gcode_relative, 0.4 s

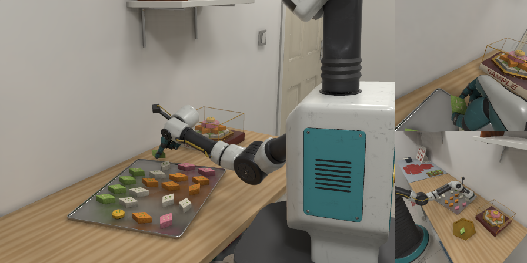R 673 -493 57, 47 18 -86, 35 -94 0, 17, tips 15 25 124, 15 68 126, 7 44 66, -10 41 60, -21 40 54. Base. Camera -70 738 610, 41 -86 -32, -90 -43 -2

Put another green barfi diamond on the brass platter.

G91 G1 X-53.4 Y-38.0 Z4.0 A0.0 B-0.2 C-15.7 S1.6
